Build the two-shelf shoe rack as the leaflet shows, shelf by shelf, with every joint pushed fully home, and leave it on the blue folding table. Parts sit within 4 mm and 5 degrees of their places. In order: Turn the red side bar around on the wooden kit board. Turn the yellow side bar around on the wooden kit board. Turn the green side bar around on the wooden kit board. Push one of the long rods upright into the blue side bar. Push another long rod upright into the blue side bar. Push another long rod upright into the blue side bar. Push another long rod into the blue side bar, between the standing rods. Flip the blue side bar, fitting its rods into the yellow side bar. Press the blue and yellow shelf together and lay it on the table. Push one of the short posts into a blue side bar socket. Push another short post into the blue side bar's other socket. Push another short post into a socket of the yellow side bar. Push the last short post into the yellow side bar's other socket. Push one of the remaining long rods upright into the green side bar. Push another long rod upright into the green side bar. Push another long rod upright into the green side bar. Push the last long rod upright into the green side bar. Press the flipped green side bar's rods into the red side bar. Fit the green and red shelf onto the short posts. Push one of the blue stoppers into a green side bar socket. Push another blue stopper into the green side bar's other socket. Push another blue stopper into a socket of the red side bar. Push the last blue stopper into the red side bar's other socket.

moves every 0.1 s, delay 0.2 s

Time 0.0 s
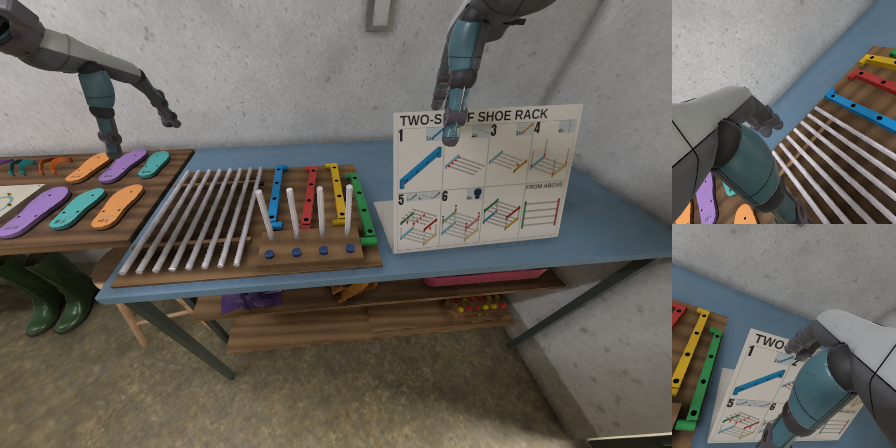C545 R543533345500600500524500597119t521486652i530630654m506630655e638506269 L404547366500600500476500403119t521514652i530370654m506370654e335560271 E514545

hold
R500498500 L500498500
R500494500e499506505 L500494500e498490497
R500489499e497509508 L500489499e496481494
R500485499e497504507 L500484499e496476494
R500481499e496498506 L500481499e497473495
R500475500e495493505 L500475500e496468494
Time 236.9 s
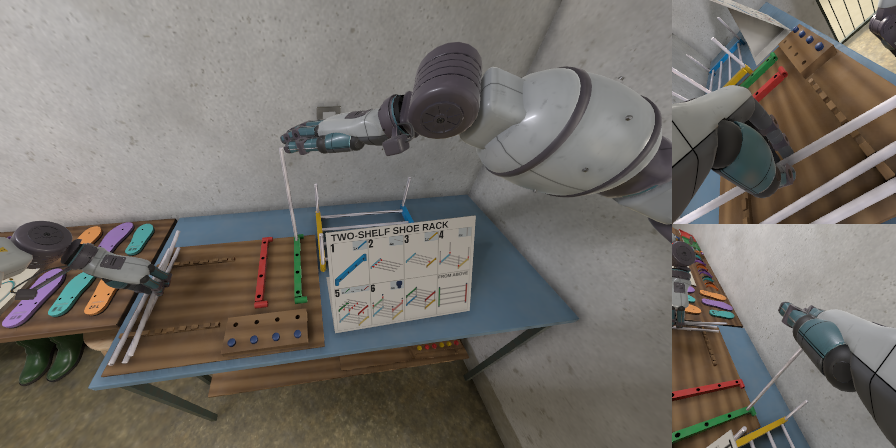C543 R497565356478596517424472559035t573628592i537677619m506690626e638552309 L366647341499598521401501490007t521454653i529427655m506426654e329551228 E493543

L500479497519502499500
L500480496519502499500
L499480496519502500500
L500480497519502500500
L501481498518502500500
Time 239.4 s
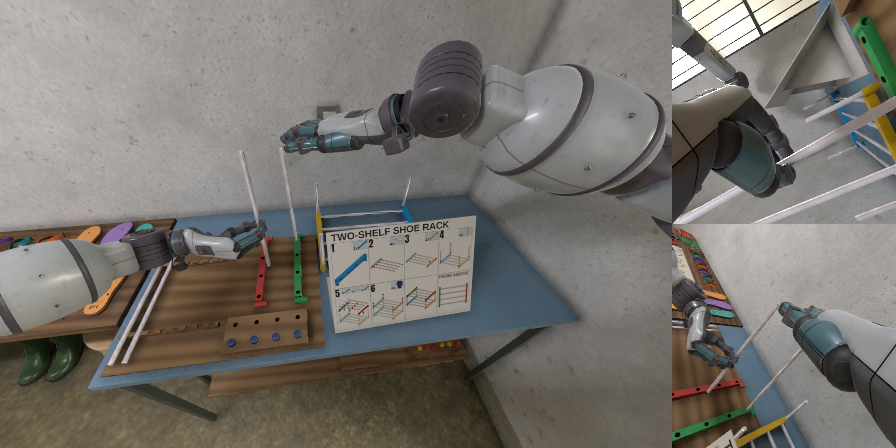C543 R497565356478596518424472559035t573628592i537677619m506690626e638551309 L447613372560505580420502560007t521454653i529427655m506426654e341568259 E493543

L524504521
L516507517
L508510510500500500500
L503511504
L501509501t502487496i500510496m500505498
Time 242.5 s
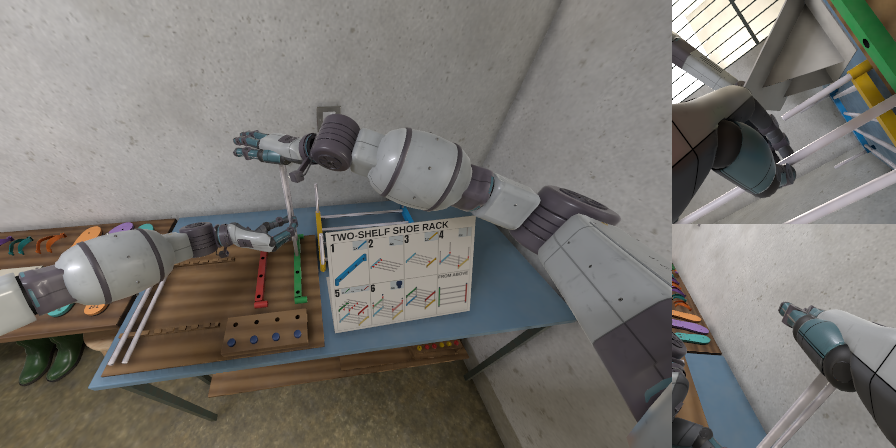C543 R456585388463588529430453554035t573628592i537677619m506690626e603573328 L462622384565500576424500565007t522455653i529427654m506427654e351577273 E493543

R501506500 L501503500
R500510500 L501505500
R500513500 L500505500
R500515500 L500505500
R500515500 L500504500t501490497i500507498m500504499
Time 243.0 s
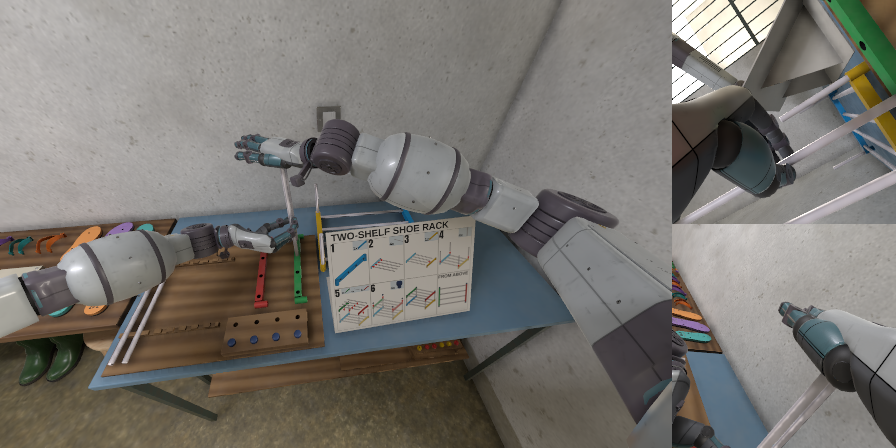C543 R456589388463588529430453554035t573628592i537677619m506690626e603576328 L462624384565500576424500565007t522455653i529427654m506427654e351578273 E493543

R500513500 Lt500497499i500502499m500501499
R500512500 Lt500501500i500499500m500499500
R500513500
R500516501e501506498 Lt500501500i500499500m500499500
R500518502e501508497 Lm500499500
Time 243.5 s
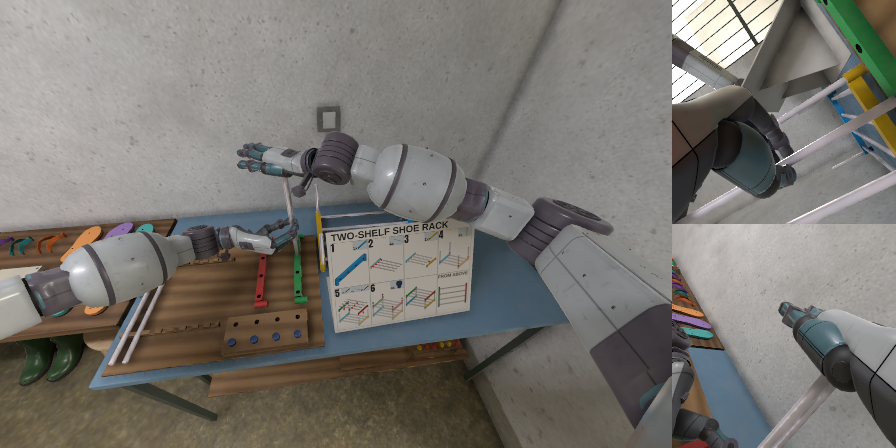C543 R456593388463588529430453554035t573628592i537677619m506690626e603579327 L462625385565500576424500565010t522456653i530426654m506425654e352579274 E493543

R500520503e501511496 Lt500503500i500497500m500497500
Re501512495 Lt500504500i500496500m500496500
R499519503 Li500497500m500497500
L499499503t500503500
Lt500502500
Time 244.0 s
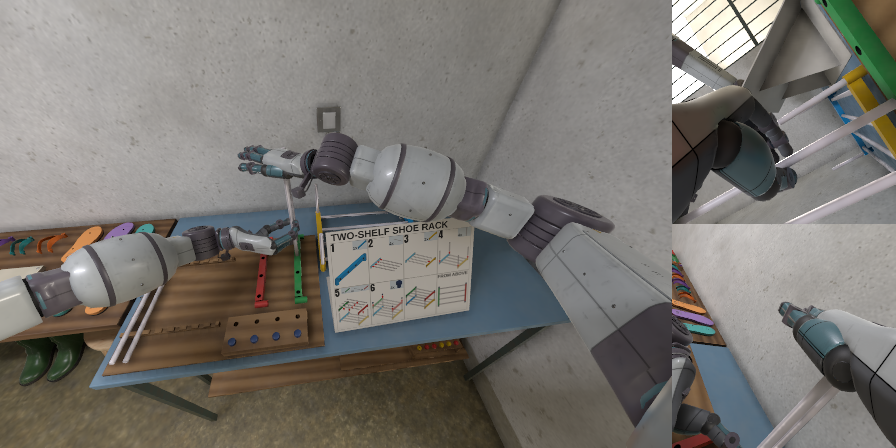C543 R456594388465589528429455554035t573628592i537677619m506690626e603578328 L462625385565500576424500565018t522460653i530422654m506422654e352579274 E493543

Lt500502500i500499500
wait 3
L499500503
L499500504
hold
hold
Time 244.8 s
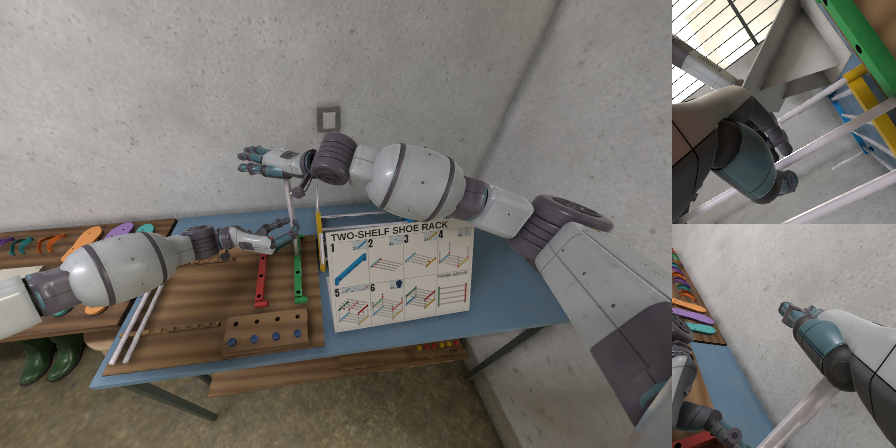C543 R456595388465589528428455554035t573628592i537677619m506690626e603577328 L462625385565500576424500565021t521463653i530421654m506421654e352579274 E493543

hold
R499509503 L495501497
R499499503 L489501491
R499480502 L480501483498499500500e485489482
R500461500 L473501477495498501500t500499500i500501500m500502500
R505453494500499502500e507474504 L467501477491496503500t500496500i500504500m500505500
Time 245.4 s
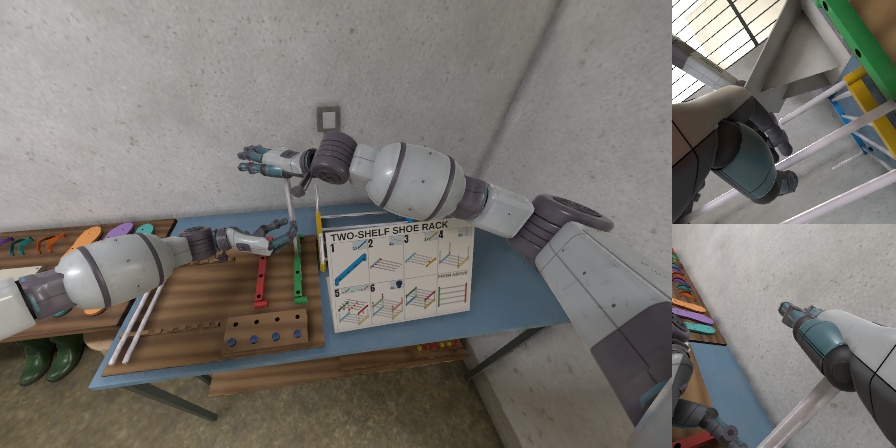C543 R456593388465589528429455554035t573628592i537677619m506690626e603576328 L459625381565500576424500565021t521463653i530421654m506421654e348577269 E493543

R512460486500497500500e514472500 L466504480487495504500m500504500
R524474478499495498500e525476493 L466505484485494504500t500499500i500501500m501500500
R533486471498493497500e535481485 L467507486484494505500t500496499i500502499m500501499
R539492468498492497500e540483480 L466507487483494505500t500500501i500501500m500501500
R540493465497491496500 L466504488483494505500t500498500i500501500m500501500
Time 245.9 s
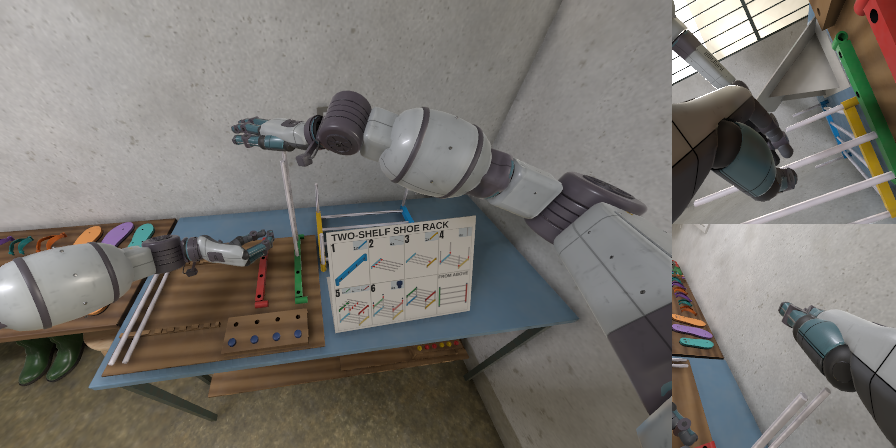C543 R464573381464589526426455550035t573628592i537677619m506690626e614564326 L441627371557520580418508556015t521460653i530424654m506424654e339565255 E493543

R540495463497491496500 L466507487483494505500t501493498i500504499m500502499
R539494462497491496500 L466505487484493505500t500499500i500500501m500500501
R540495463497491495500 L466506487483493505500t500501501i500500501m500500501
R540494464497491495500 L465506488483493505500t499504501
R540494464496490496500e534485467 L466506489483494505500
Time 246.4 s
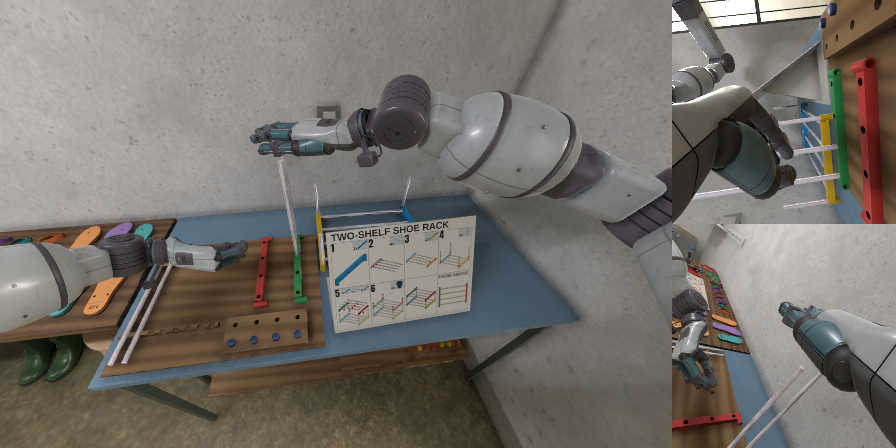C543 R485569361466592518416462539035t573628592i537677619m506690626e635556311 L421631364544549576410516542009t522455652i530426654m506426654e333553245 E493543

R540495464496490496500 L466507489483494505500
R539494465497491495500 L466506490483493506500
R535497467497492495500t501500500 L465507489483493506500
R526497476497494497500 L465505489484493505500e498486494
R517498485497496498500 L465507489483493505500
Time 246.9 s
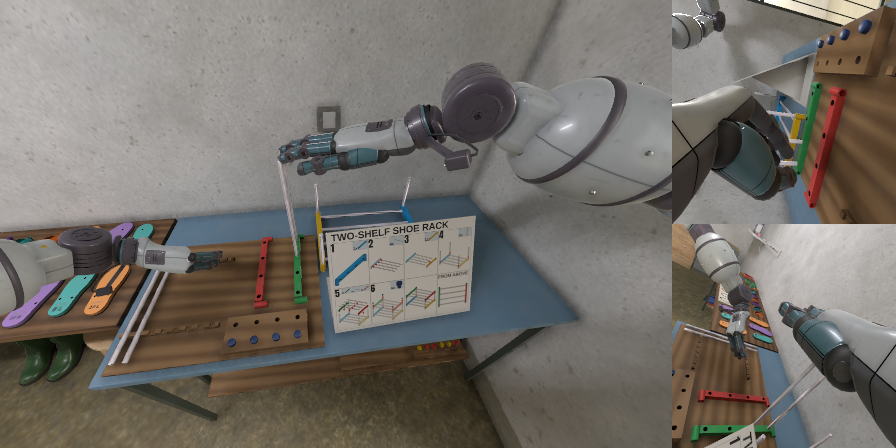C543 R506566341471595510408469525035t573628592i537677619m506690626e651550293 L402635357529574561405517525012t521458653i530426655m506426655e331546239 E493543

R508500494t497501500 L465507490483493505500
R502500499 L466507491483494505500
L466507490483494505500
Rt501500500 L466507490483493506500e501498504
R500501500t501500500 L466507490483493506500e501499504
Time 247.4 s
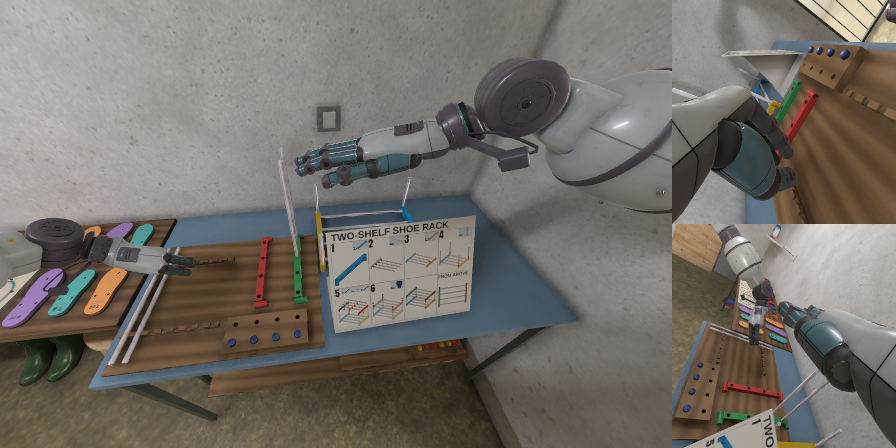C543 R512565335472596506407472522035t572628592i537677619m506690626e654549289 L383639350516591538401514508012t521458653i530426655m506426655e331541238 E493543

L466507490484493505500e502496509
L466509491484494505500e502500509
L468510493485494505500e502504510
L476520493487495504500e503508513
L484524496492497503500e504507514
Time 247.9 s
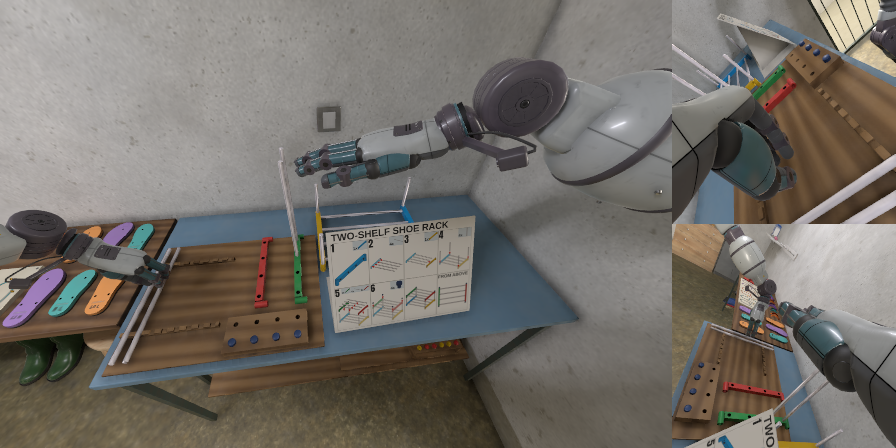C543 R512565335473596506406472522035t573628592i537677619m506690626e654549289 L363643344504599511400505492012t521458653i530426655m506426655e331542242 E493543

L492523497496499502500
L498519499
L500510500
L501503500
hold
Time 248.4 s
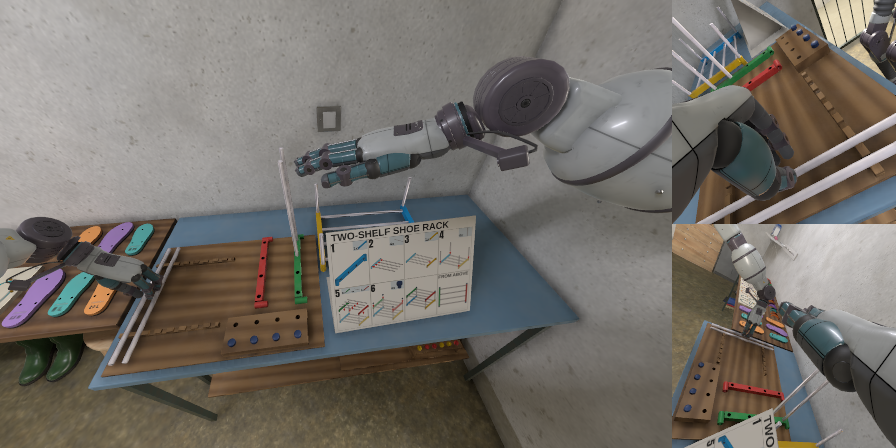C543 R512565335473596506406472522035t573628592i537677619m506690626e654549289 L357654341500600500401500487012t521458653i530426655m506426655e333545247 E493543

hold
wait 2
L501500499
L501500498
hold
hold
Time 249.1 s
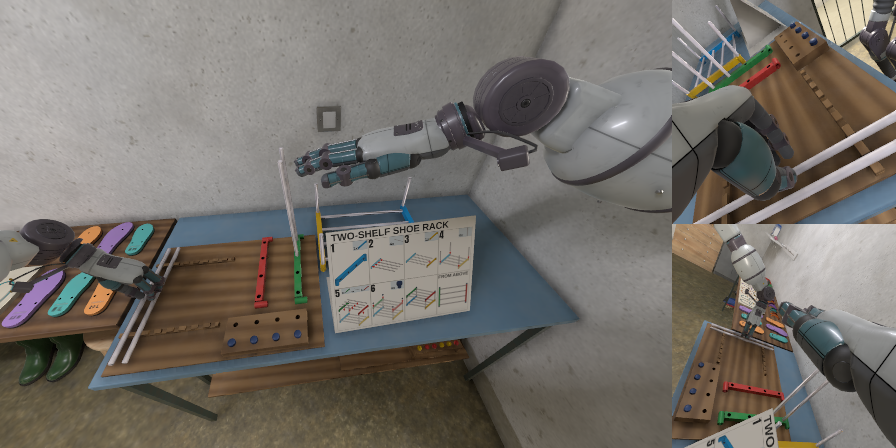C543 R512565335473596506406472522035t573628592i537677619m506690626e654549289 L357654341500600500401500488012t521458653i530426655m506426655e333545246 E493543

hold
L500504500
L500509500
L500513500
L501515500501499500500
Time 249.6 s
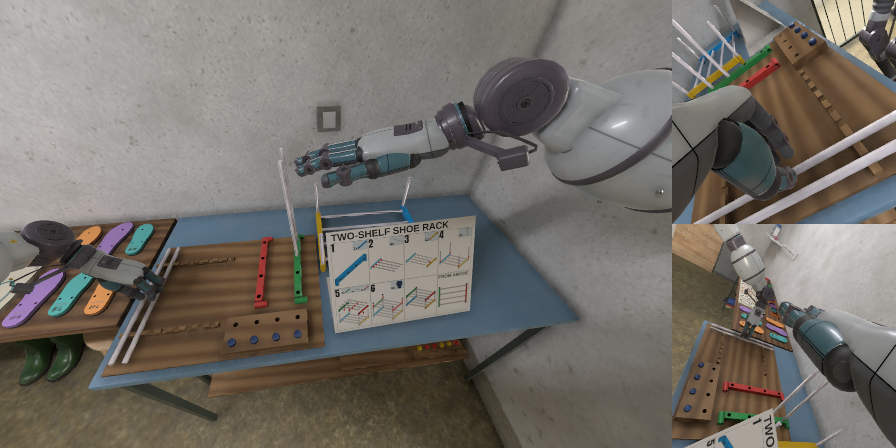C543 R512565335473596506406472522035t573628592i537677619m506690626e654549289 L357656341500600500401500488012t521458653i530426655m506426655e333545247 E493543

L501514500
L500512499
L499509499
L499506500
hold
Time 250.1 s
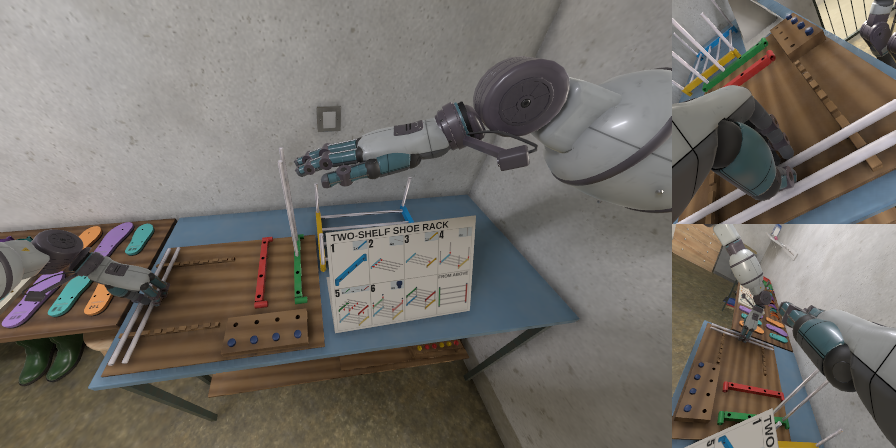C543 R512565335473596506406472522035t573628592i537677619m506690626e654549289 L357663341500600501401500487011t521457653i530426655m506426655e334548249 E493543

Lt500502501
Li500503500m500501500
Li500506500
Li500504499
Lt500495499i500504498m500503499
L499502499t501488497i500507497m500504498
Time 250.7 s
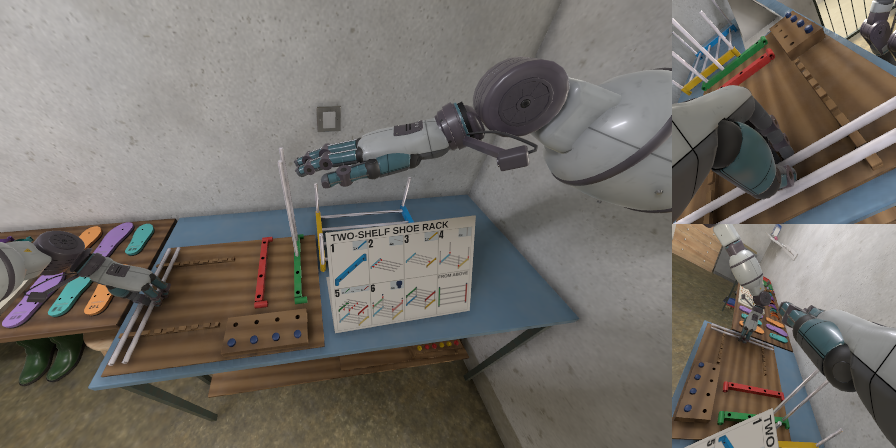C543 R512565335473596506406472522035t573628592i537677619m506690626e654549289 L357663341500600501401500487010t522457653i530428656m506426655e334548249 E493543

Lt501483494i500510496m500506497
hold
Li499511496m500506498
Lt502485495
hold
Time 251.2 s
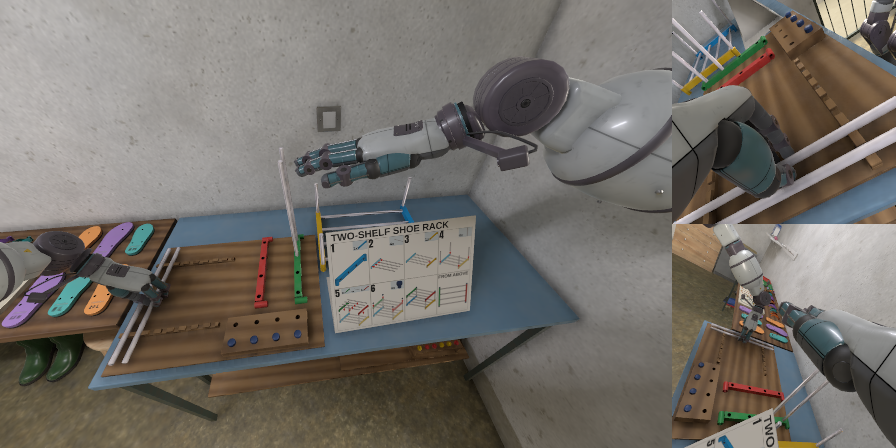C543 R512565335473596506406472522035t573628592i537677619m506690626e654549289 L357663341500600501401500487007t521455652i530428655m506427654e334548249 E493543

hold
L500493500
L500485500
L500474500504501500500
L500468499508501500500
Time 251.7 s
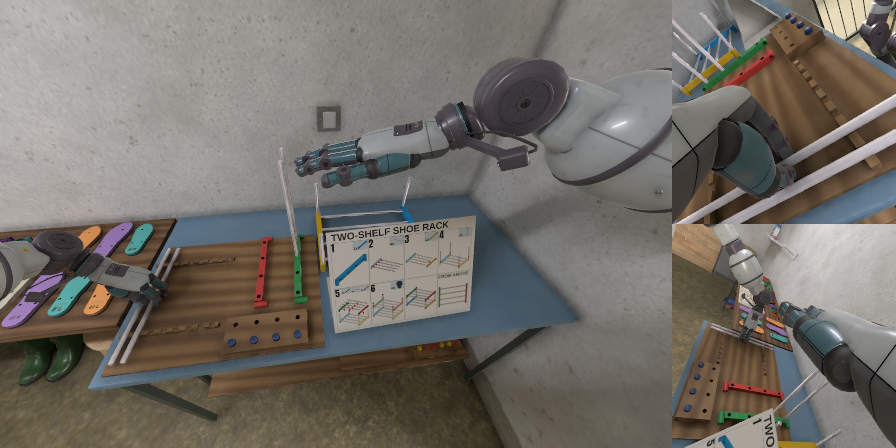C543 R512565335473596506406472522035t573628592i537677619m506690626e654549289 L357660340500600501401500487007t521455652i529428654m505427655e333547247 E493543

L500469497512501500500
L500473496516502500500
L500477496518503500500
L500478497519502500500
L500479497519502499500
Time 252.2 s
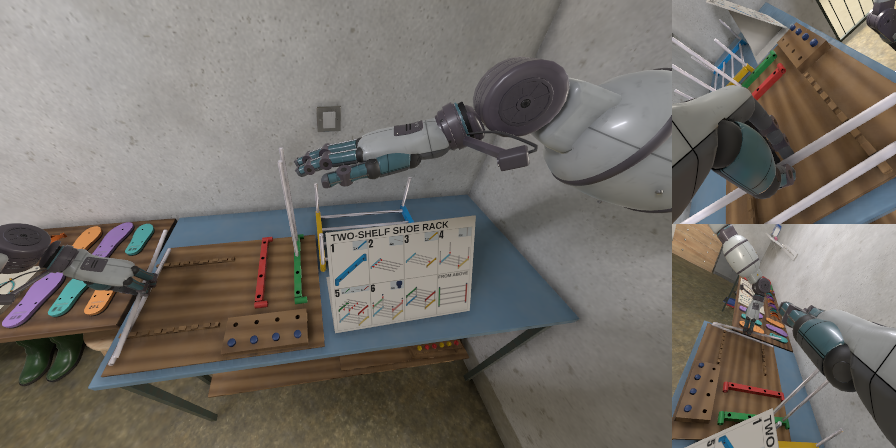C543 R512565335473596506406472522035t573628592i537677619m506690626e654549289 L357645340500597525400502491007t522455652i529428654m505427655e329544229 E493543

L500479497520503499500
L500479497520503500500
L499479497519502500500
L499480497519502500500
L501481497519503500500
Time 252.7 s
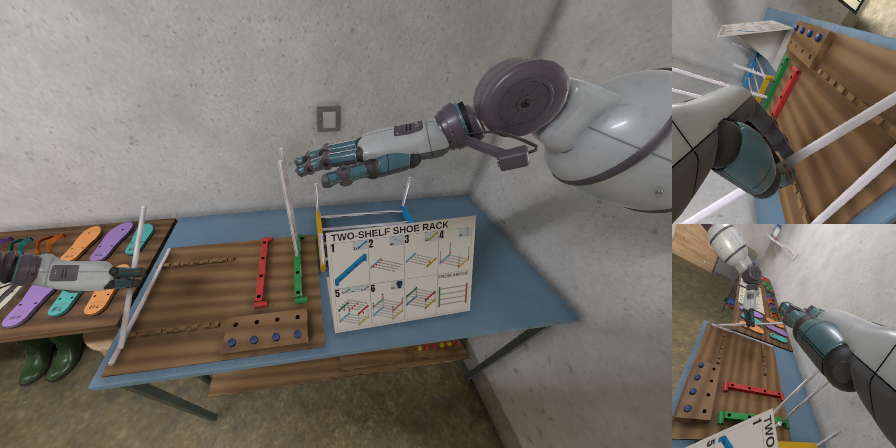C543 R512565335473596506406472522035t573628592i537677619m506690626e654549289 L357632340501582558400504496007t522455652i529428654m505428655e328544209 E493543

L507482497518504499500
L515484498517505498500
L530489498514507497500e502503491
L543493499512510497500e501503500
L550495500511511497500e499502509
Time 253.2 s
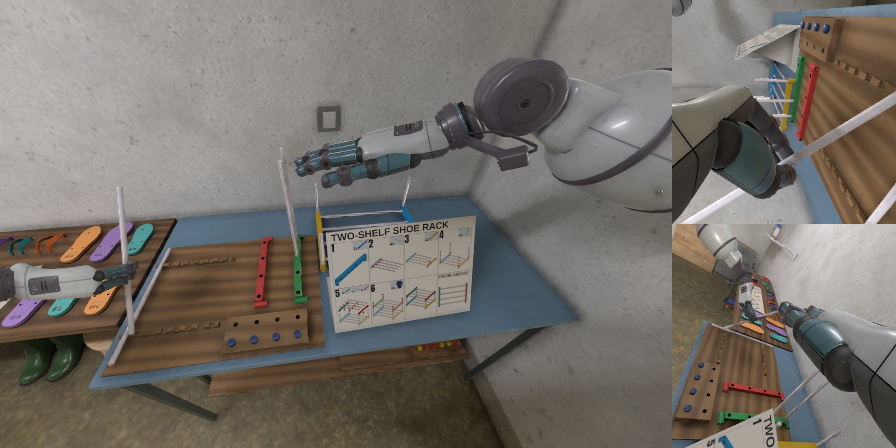C543 R512565335473596506406472522035t573628592i537677619m506690626e654549289 L365622339509559580400506506007t522455652i529428654m505428655e329544199 E493543

L552495500511512496500e500500513
L553497498510513496500
L553495499510512496500
L553496499510512496500t501485495
L553496500510512496500
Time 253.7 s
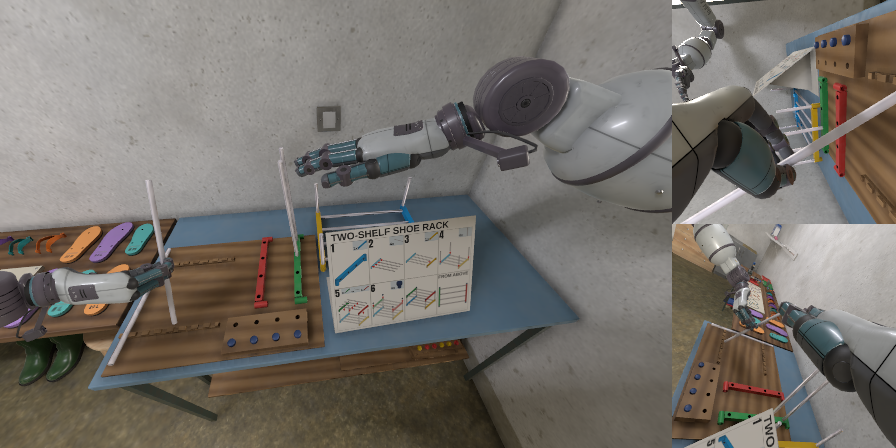C543 R512565335473596506406472522035t573628592i537677619m506690626e654549289 L394619339530542586405509529007t522455652i529428654m505428655e328545206 E493543

L553496500510512496500
L553496500510512496500
L553496500510512496500
L553495500510512496500
L553496500510512496500e505505541
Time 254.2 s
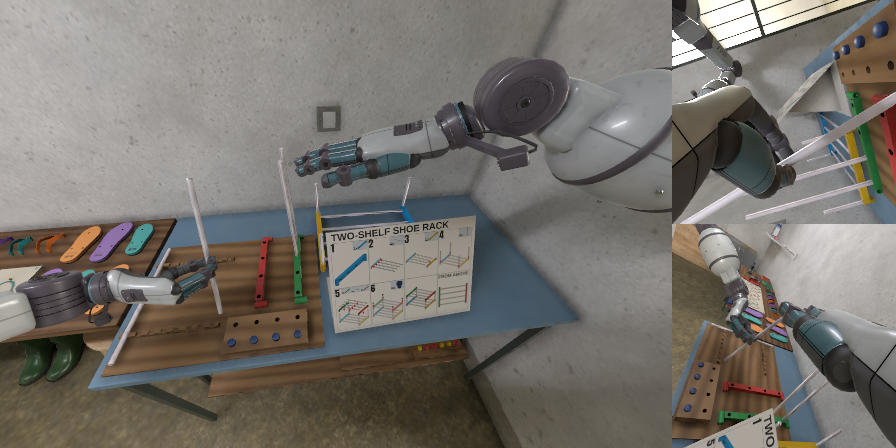C543 R512565335473596506406472522035t573628592i537677619m506690626e654549289 L423616339551523583414508550007t521455652i529428654m505428655e329547223 E493543

L553496501511512496500
L552496502510512497500
L551497503509511497500
L545498508507509497500e513510542
L538501513505506498500e514508540
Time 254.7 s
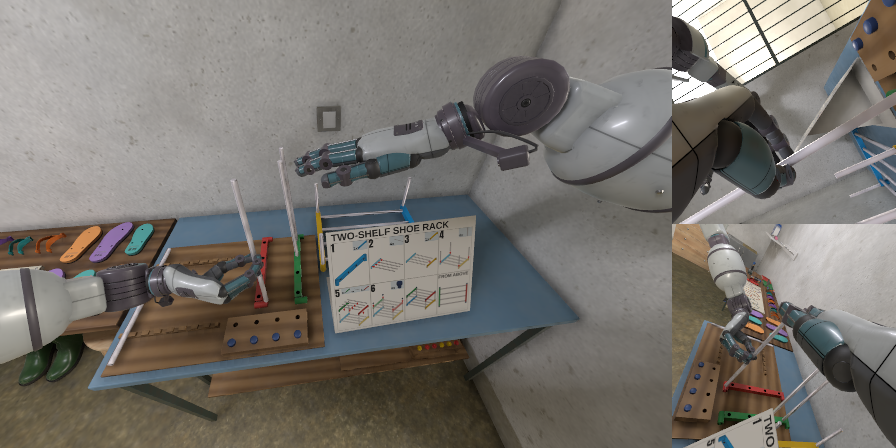C543 R512565335473596506406472522035t573628592i537677619m506690626e654549289 L453613340569504573427502569007t521455652i529428654m505428655e333552245 E493543

L528504516
L520508515
L510509510
L504511503
L500509501
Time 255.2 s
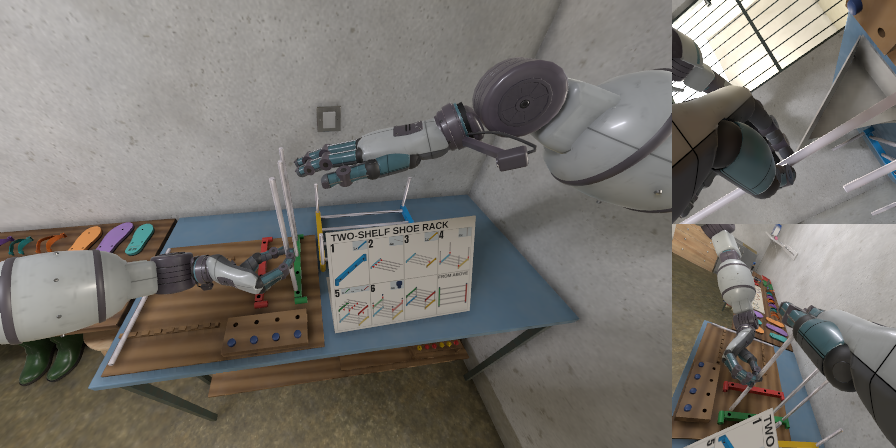C543 R512566335473596506406472522035t573628592i537677619m506690626e654549289 L467616347573500569431500573007t521455652i529428654m505428655e339557261 E493543

L500506500
hold
hold
L500500500
hold
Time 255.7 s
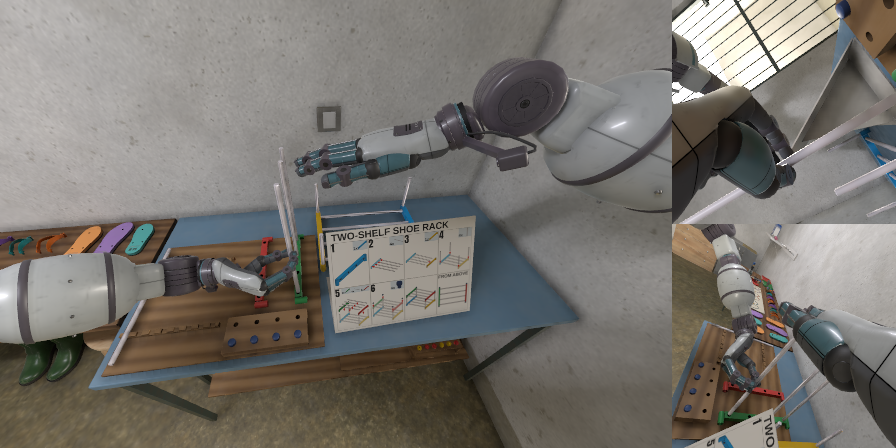C543 R512566335473596506406472522035t573628592i537677619m506690626e654549289 L468619347572500569431500572007t521455652i529428654m505428655e340558262 E493543

hold
L499502499502500500500
L499503498503500500500
L499504498
L499503499501500500500
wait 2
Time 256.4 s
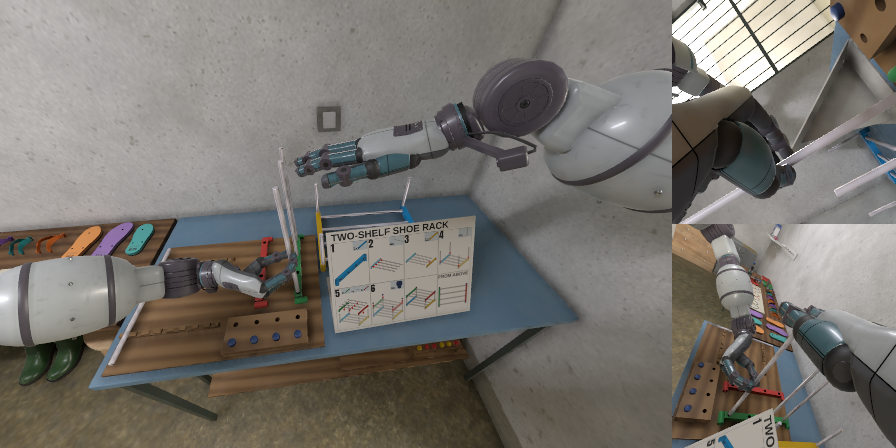C543 R512566335473596506406472522035t573628592i537677619m506690626e654549289 L467620346572498569431498572007t521455652i529428654m505428655e340560261 E493543

hold
R490502502501500501500 L500501500
R478505504501500502500
R464509507501500504500e480508527 L500502501
R455511510501500505500 L499503501t500485495m501506497
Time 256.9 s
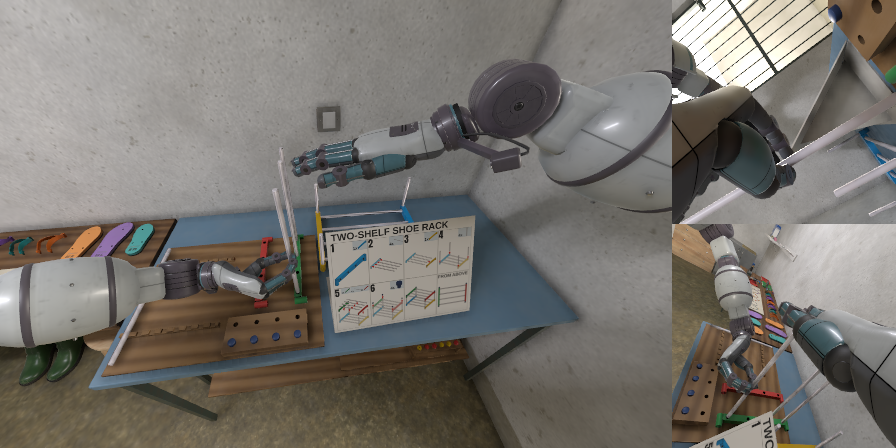C543 R508567336471596507407471521035t573628592i537677619m506690626e651550293 L467620346572498569431498572007t521455652i529428654m505428655e340560262 E493543

R450512511501500506500
R449512511502500506500 L499501500
R450511509502500506500e465516532 L500501500
R450511509502500507500e465517529 L500502500
R451512509502500507500e464519526 L500502500
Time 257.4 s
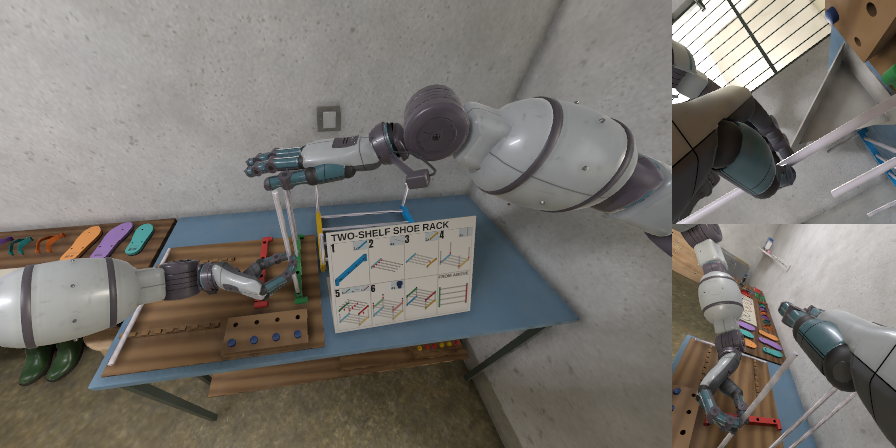C543 R482572342463592508410462521035t573628592i537677619m506690626e634558311 L467621346572498569431498572007t521455652i529428654m506428654e340560261 E493543

R454515510502500506500 L500503500
R466518507502500505500
R481521504 L500503500
R493519502 L500503500
R499514501
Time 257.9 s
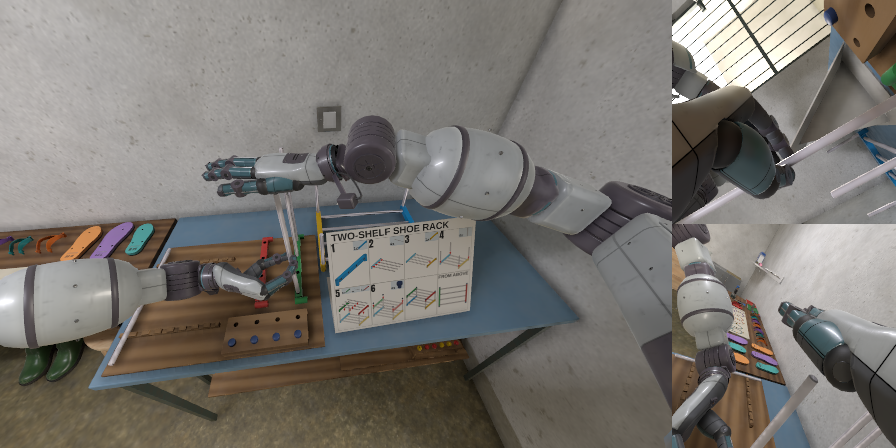C543 R461581346455589510414454520035t573628592i537677619m506690626e619568321 L467622346573497569431498572007t520455652i529428654m506427654e341561262 E493544

R500508501
hold
hold
hold
R501493500
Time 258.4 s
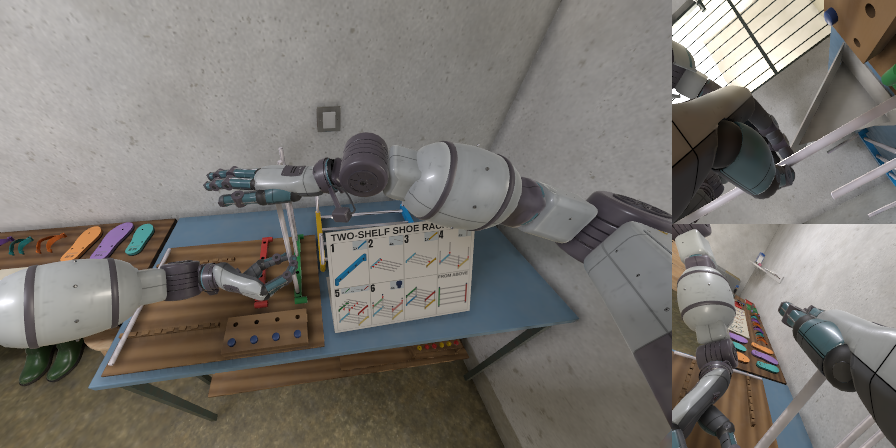C543 R460585346454588510414453520035t573628592i537677619m506690626e619571321 L467622346573497569431498573007t520455652i529428654m506427654e340561262 E493543

R503486500
R510478498500500499500 L500501501t503485495
R520476496500500498500
R534479494499500496500e527475486 L500499500
R544485491498500495500e535475479 L500497500
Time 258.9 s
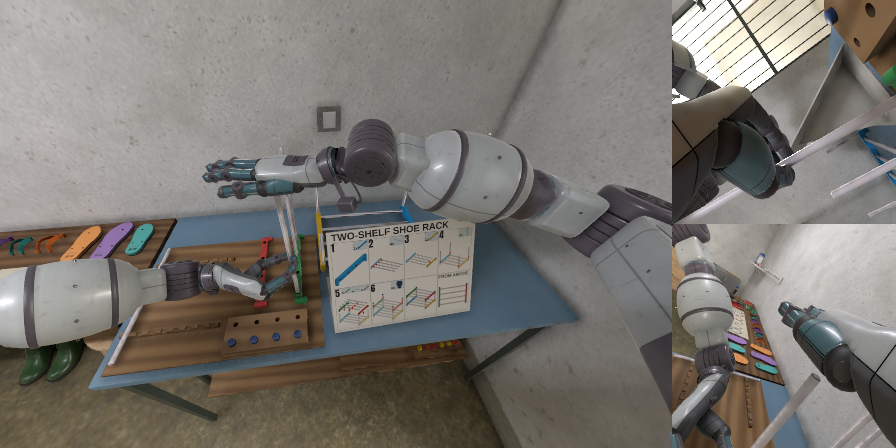C543 R465576345456589511413454520035t573628592i537677619m506690626e623565319 L467622346573497569431498572007t521455652i529428654m506427654e341561262 E493543

R549487490498500494500 L500495500e499494501
R550489489498500494500 L500495500
R550489490498500494500
R550491490498500493500
R548491490498500493500
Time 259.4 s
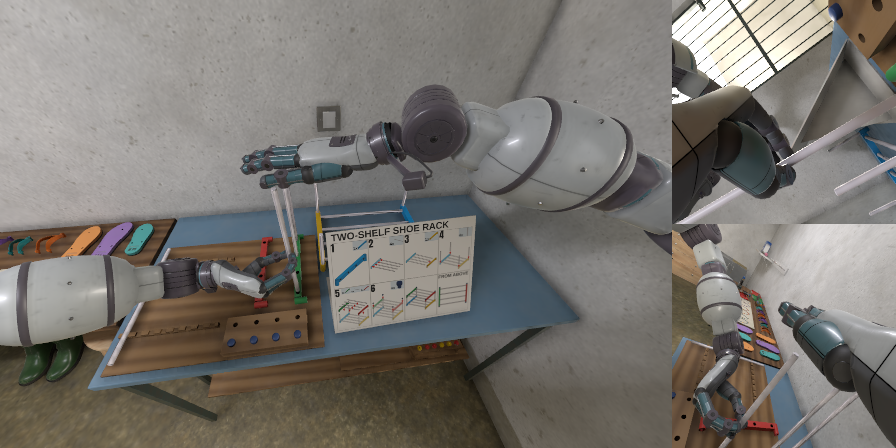C543 R491569340464593509409463521035t573628592i537677619m506690626e642554304 L467619346572498569431498572007t521455652i529428654m506427654e340558262 E493543

R544491491498500494500
R533494494498500496500 L501501500
R521496497499500497500e510491485
R509499499
hold
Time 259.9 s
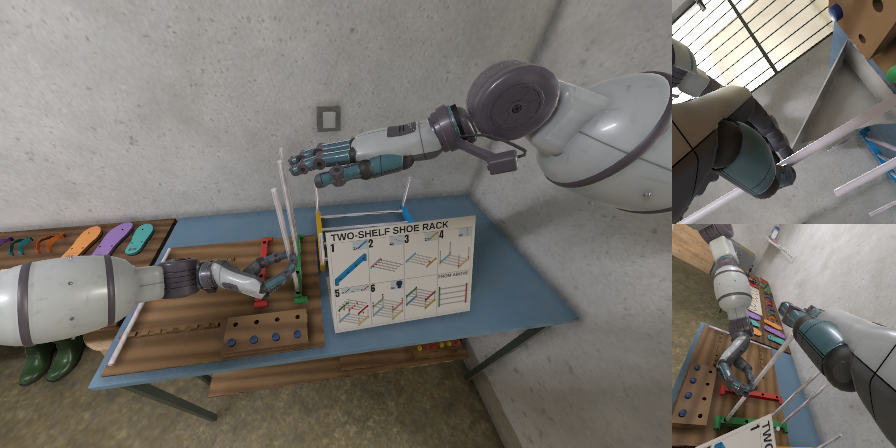C543 R511565335472596507407471521035t573628592i537677619m506690626e653549290 L467620346572498569431498572007t521455652i529428654m506427654e340559262 E493543

L499501500
hold
R499500500
R491502502500500501500 L500500499
R480505505500500502500 L500501499
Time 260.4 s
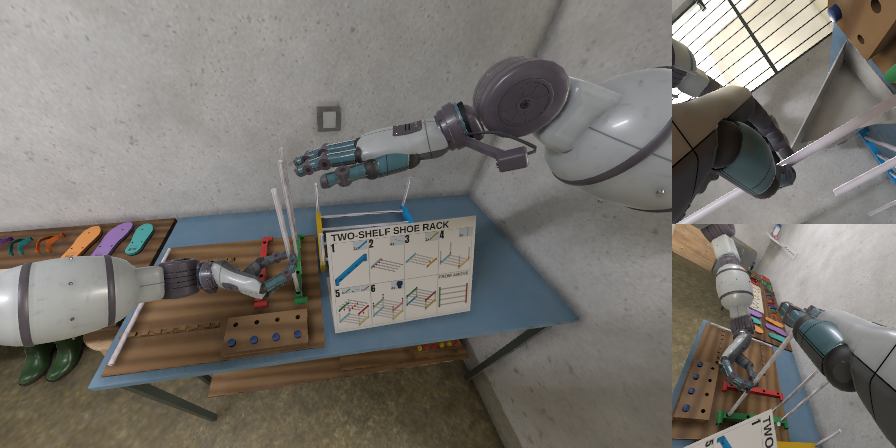C543 R512565335473596507406472522035t573628592i537677619m506690626e654548289 L467620346572498569431498572007t521455652i529428654m506427654e340559262 E493543

R465509508500499504500 L499502499
R454511510501500505500 L498503499
R449511511502500506500e469513535
R449511511502500506500e467513534 L500502500
R450511510502500507500e465516532 L500502499
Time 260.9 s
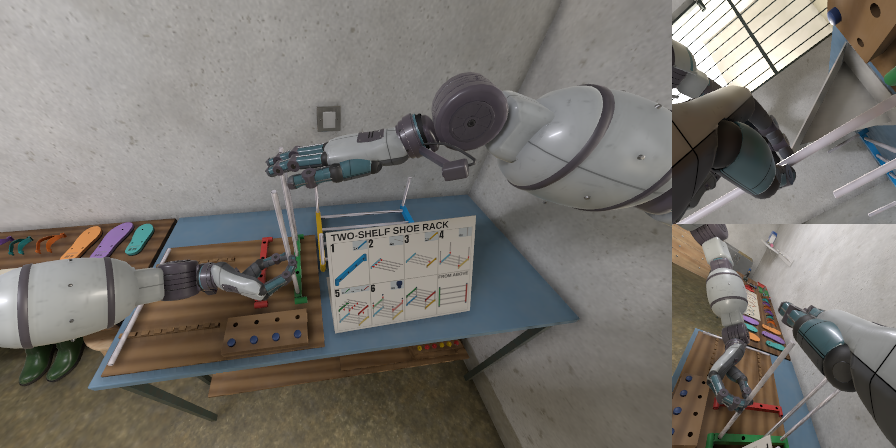C543 R492570339466594507409465521035t573628592i537677619m506690626e642554304 L467621345572498569431498572007t521455652i529428654m506427654e340559261 E493544

R451512510502500507500e464519529 L500503499
R451511510502500506500e463520527
R454512510502500506500e464520523 L500501501
R466518508502500505500e475520513 L500503500
R481521504 L500502500
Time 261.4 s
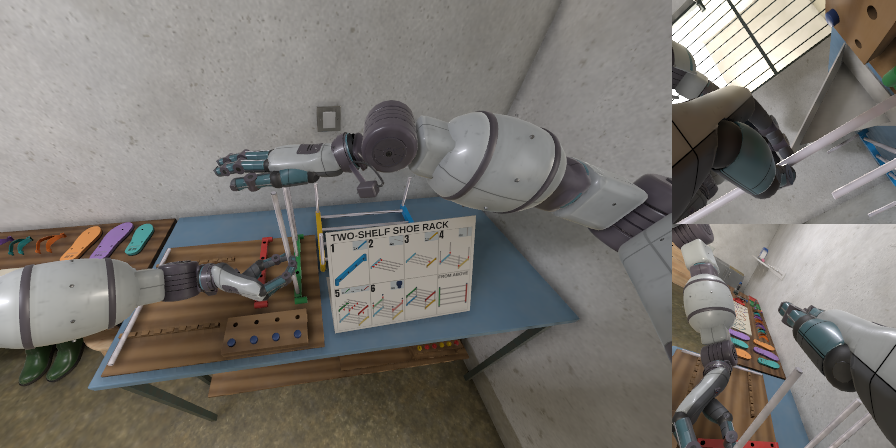C543 R465576345457590509413456520035t573628592i537677619m506690626e622563320 L467622346572498569431498572007t521455652i529428654m506428654e340560262 E493543

R493518502
R499515500 L501501499
R501507500
hold
hold
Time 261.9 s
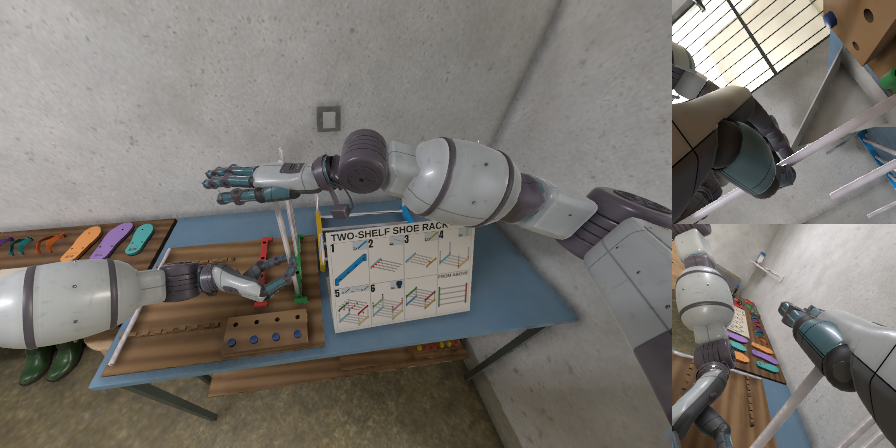C543 R460584347455589510414453519035t573628592i537677619m506690626e618569321 L467622346572498569431498572007t521455652i529428654m506428654e340560262 E493543

hold
hold
R500503500 L501502500
R500506500 L501503500
R500511500 L500505500
R500514500 L500505500
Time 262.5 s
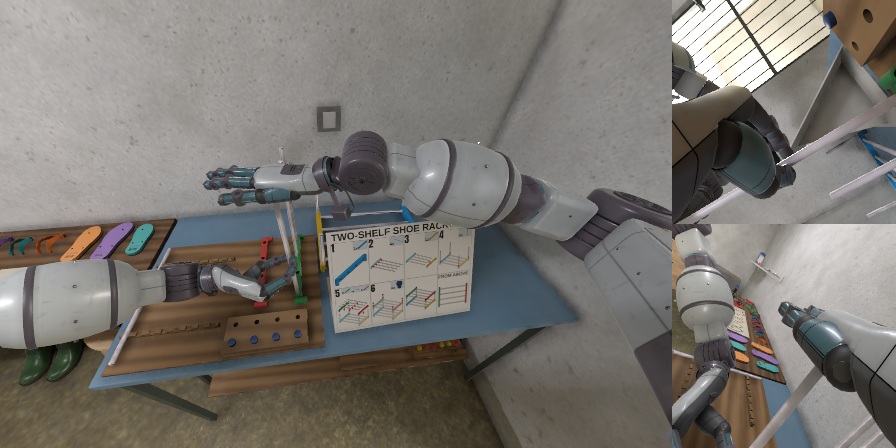C543 R460585347455589510414453519035t573628592i537677619m506690626e619570321 L467623346572498569431498572007t521455652i529428654m506428654e340560262 E493543

R500515500 L500505500
R500515500 L500503500t502488497i500508498m500504499
R500514500 Lt501496499i500503499m500501499
R500514500 Lt500501500i500499500m500499500
R500514501
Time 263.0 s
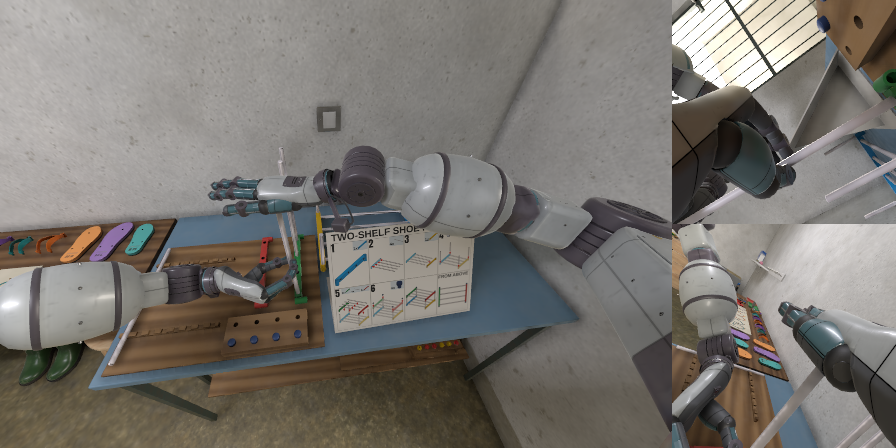C543 R460593347455588510414453519035t573628592i537677619m506690626e619574319 L467625346572498569431498572007t521455653i529428655m506427655e341562263 E493543

R500516501 Lt500501500i500499500m500499500
R499518502 Li500499500m500499500
R499518502 Lt500502500i500497500m500497500
Lt500505500i500495500m500495500
R499516501 Lm500496500
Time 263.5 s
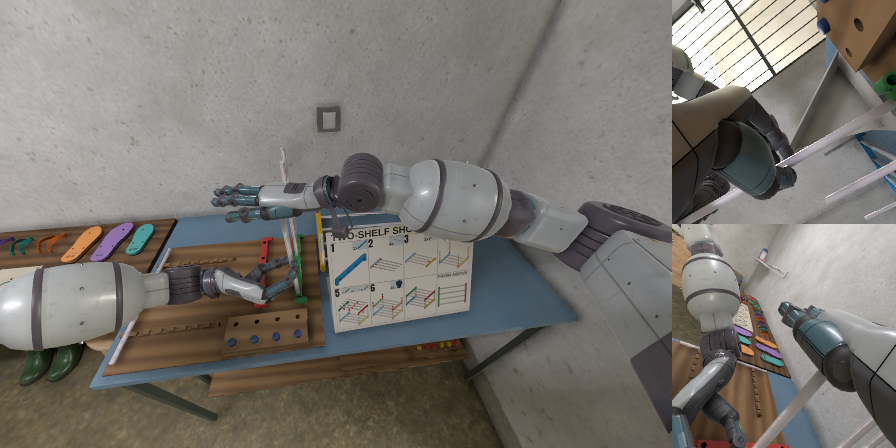C543 R460595347456589510413455519035t573628592i537677619m506690625e618575320 L467625346572498569431498572012t521457653i529425655m506425655e341562263 E493543

Lt500504500
R499515502500501504500 Li501499500
hold
R499515502
hold
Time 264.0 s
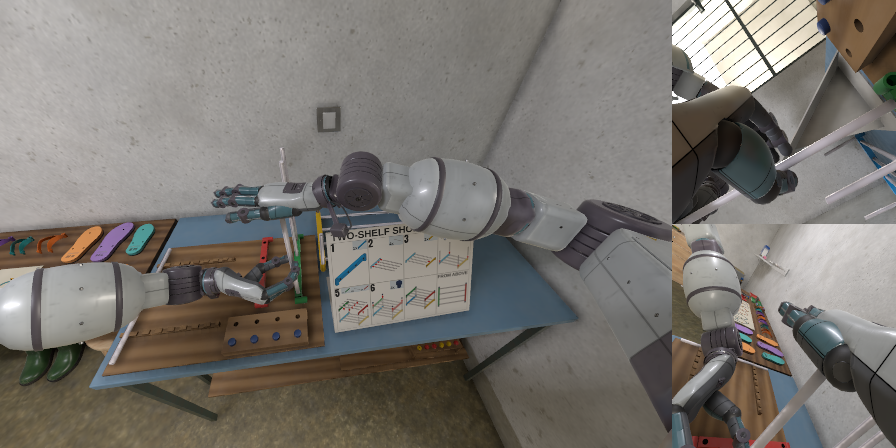C543 R461595347457590511412456519035t573628592i537677619m506690625e618575320 L467625346572498569431498572021t521462653i530421655m506421655e341562263 E493543

hold
L499500503
hold
L500500503
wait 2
L499500502
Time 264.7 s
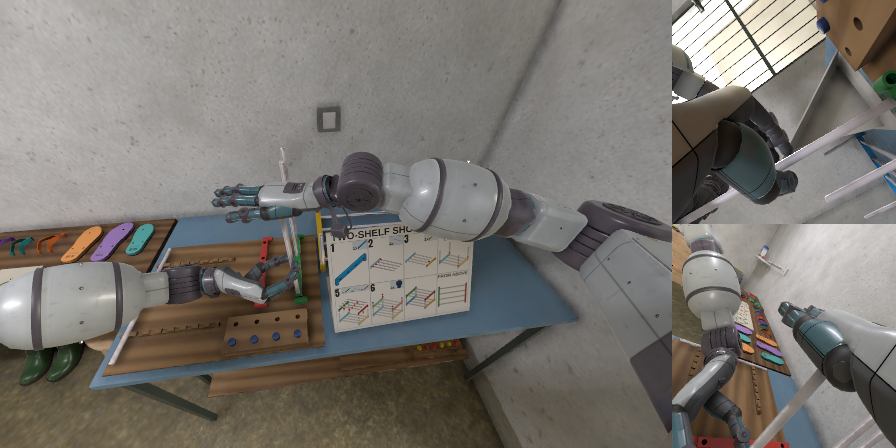C543 R461595347457590511412456520035t573628592i537677619m506690625e618575320 L467625346572498569431498572022t521463653i530421655m506421655e341562263 E493543

R498512502 L496500499
R498506501 L491501494
R498493501e503498499 L483501489498500500500
R499476501 L473501484496499501500
R502460500 L465501485493497503500t500498501i500504500m500504500
R506456498500501501500 L462503490489494504500t500496501i500505500m500505500
